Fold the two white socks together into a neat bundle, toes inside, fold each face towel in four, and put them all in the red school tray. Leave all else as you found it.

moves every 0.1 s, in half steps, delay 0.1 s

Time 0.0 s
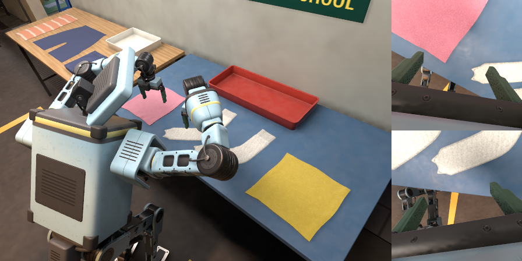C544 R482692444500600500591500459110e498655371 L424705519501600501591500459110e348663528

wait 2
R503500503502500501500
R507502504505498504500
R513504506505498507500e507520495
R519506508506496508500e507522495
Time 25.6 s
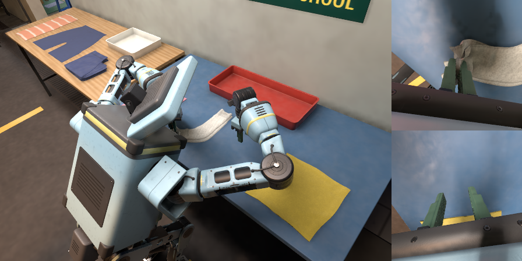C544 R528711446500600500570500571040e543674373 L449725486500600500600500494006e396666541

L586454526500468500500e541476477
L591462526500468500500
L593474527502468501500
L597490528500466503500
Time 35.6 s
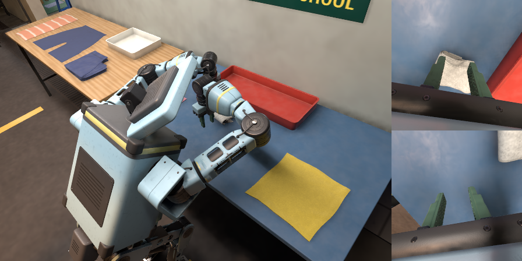C544 R486713478501600500583500555040e530666417 L492713523501600501563499577040e417676533

R417504563502512501500 L408504540499518502500e410488549
R418502561502512501500 L408502540499518502500e408492542
R426502555502510501500 L408502540497520500500
R441504544500506500500 L408502540499520502500
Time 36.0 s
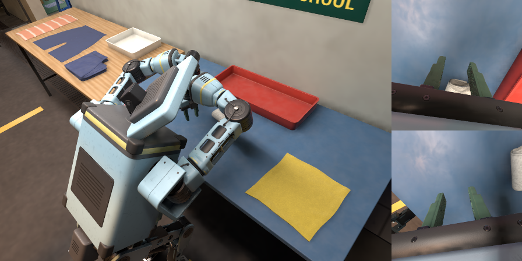C544 R468714492500600500588500548040e517665433 L471714532501600500574499567040e396675543

R461502530500504500500 L409500538499518502500
R484500513 L409500538499518502500
L411502539499520502500
L411502539499520502500
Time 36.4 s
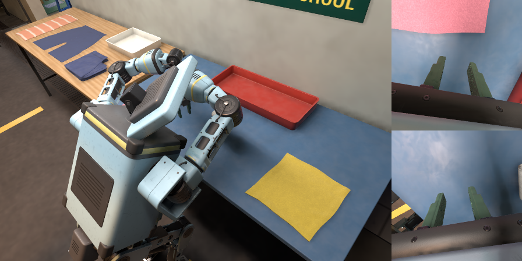C544 R463714496500600499589500546040e512665438 L451714541500600500583500555040e376678547

L420500534500516500500
L437500527500512500500e436502498
L459502517499508502500
L481500507
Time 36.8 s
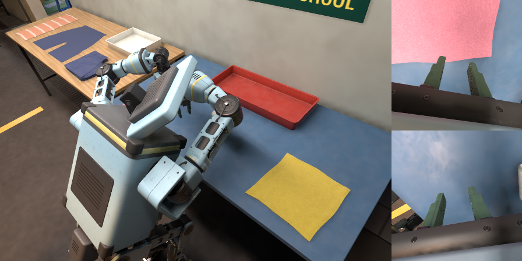C544 R463714496500600500589500546040e512665437 L437715547501600500588500547040e362679547

R500502500 L496500502
hold
hold
B501501504
B506504515
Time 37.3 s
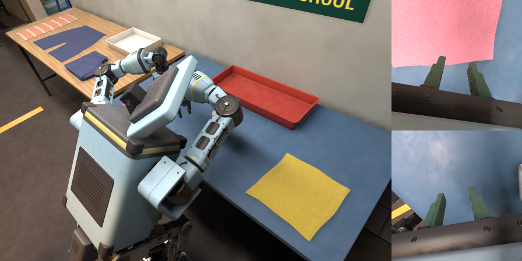C544 R463714496500600500589500546040e512665438 L436715547500600500588500547040e361680547

B514509532
L499504504500502500500 B521513548
L500504506 B525516558
L502500501500500500500 B527518563
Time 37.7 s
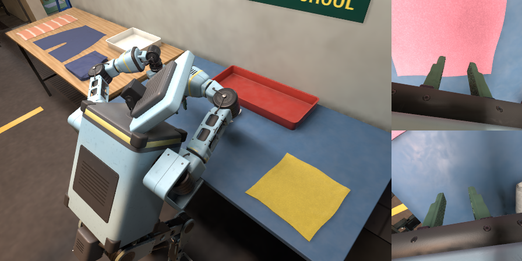C544 R454714510500600500583500556040e508665462 L422715558500600500583500556040e344680550

B526518562
B523516555
L498500499 B518512543
B511507527
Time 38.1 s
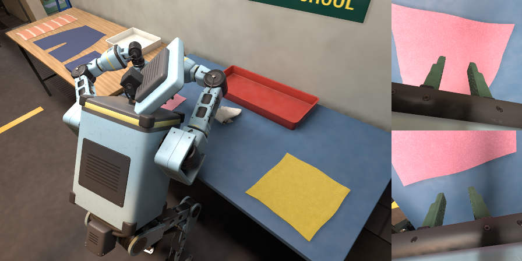C544 R436714531500600499571500570040e499665492 L396715573500600500572500570040e322680551

hold
hold
hold
hold
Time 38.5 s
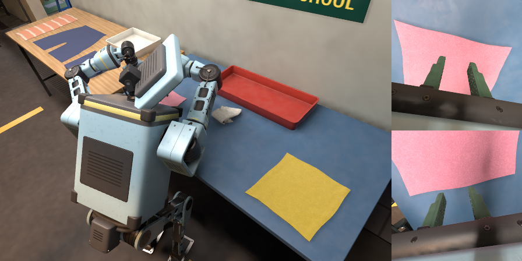C544 R433714534500600500569500572040e498665494 L391714574500600500569500572040e320680550

hold
hold
hold
R500528500 L497528500
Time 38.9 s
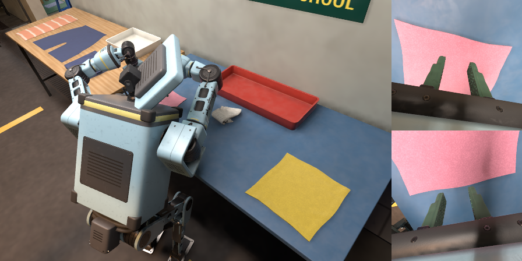C544 R433714534500600500569500572040e498665494 L391715574500600500569500572040e320680550

R497556500 L495556503
R496568502 L492572506
R496568502502498501500 L492570503500498500500
R497556500e505528504 L494558500
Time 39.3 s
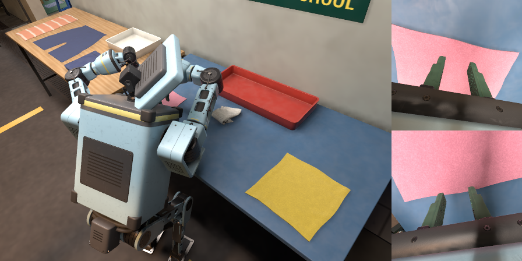C544 R432726534500600500569500572040e498673496 L390727575500600500569500572040e318686549

R500542500e500514503 L499542502
R500534500 L500534500
R498530499 L500530500
R498518499 L500518500
